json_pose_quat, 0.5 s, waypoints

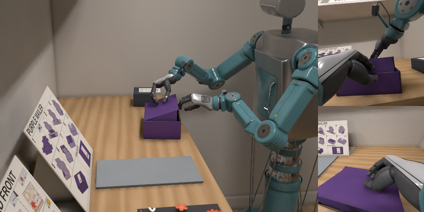R 588 -89 123, 11 66 -74, 97 -24 -7, 16, tips 16 32 124, 21 63 126, 4 63 125. L 482 -79 93, 57 -57 -60, -81 -23 -55, 18, tips 15 -30 125, 21 -63 125, 4 -64 125. Base. Camera 826 1451 627, -14 -94 -32, -99 14 2
{"right": {"position": [0.588, -0.089, 0.123], "rotation": [0.246, -0.743, -0.564, -0.262], "gripper": 0.016, "thumb": [0.016, 0.032, 0.124], "index": [0.021, 0.063, 0.126], "middle": [0.004, 0.063, 0.125]}, "left": {"position": [0.482, -0.079, 0.093], "rotation": [0.010, 0.642, -0.621, 0.450], "gripper": 0.018, "thumb": [0.015, -0.030, 0.125], "index": [0.021, -0.063, 0.125], "middle": [0.004, -0.064, 0.125]}, "base": [0.000, 0.000, 0.000]}

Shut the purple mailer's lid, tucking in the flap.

{"right": {"position": [0.585, -0.090, 0.107], "rotation": [0.176, -0.729, -0.581, -0.315], "gripper": 0.021, "thumb": [0.012, 0.027, 0.125], "index": [0.021, 0.062, 0.125]}, "left": {"position": [0.472, -0.047, 0.127], "gripper": 0.019, "thumb": [0.015, -0.031, 0.124]}}
